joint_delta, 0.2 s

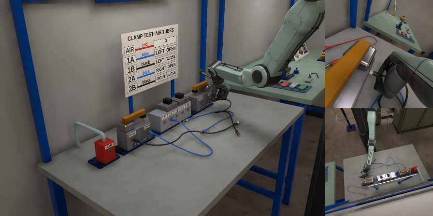R joints 57 22 66 -28 -72 81, 350 -558 45, 20 -4 -98, -63 -77 -10, 0, tips 22 47 128, 25 65 130, 8 54 76, -13 51 67. Torso joints 829. Base. Camera 509 1103 689, 9 -92 -38, -100 -8 -2

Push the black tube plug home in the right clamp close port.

R499507493499502499500t504521487i505479487m500500500r500500500 B500500500
